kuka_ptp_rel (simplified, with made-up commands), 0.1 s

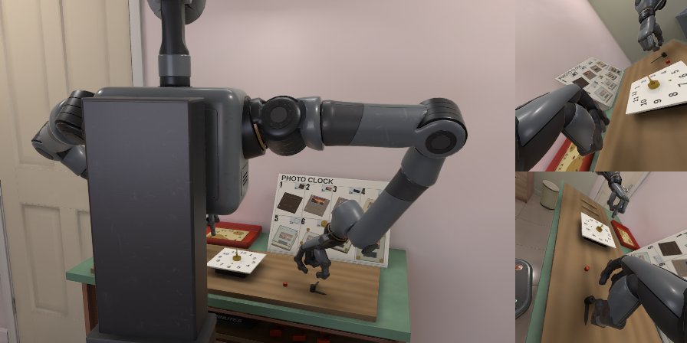R joints -32 94 -31 121 -33 3 82, 302 -296 884, 0 -1 -100, 71 71 0, 14, tips 17 25 108, 26 68 109, 6 44 74, -13 40 67. L joints 55 59 -97 99 28 15 32, 517 41 914, 13 -40 -91, -28 86 -42, 0, tips 23 -44 81, 24 -48 124, 6 -44 75, -13 -40 66. Torso joints 774. Base. Camera -789 -277 1406, 97 12 -21, 13 -99 1

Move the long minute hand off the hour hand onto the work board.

R: PTP_REL {A1 1.30, A2 -0.55, A3 -1.46, A4 -0.54, A5 -0.24, A6 0.01, A7 -0.12}
R: GRIP(14.7)
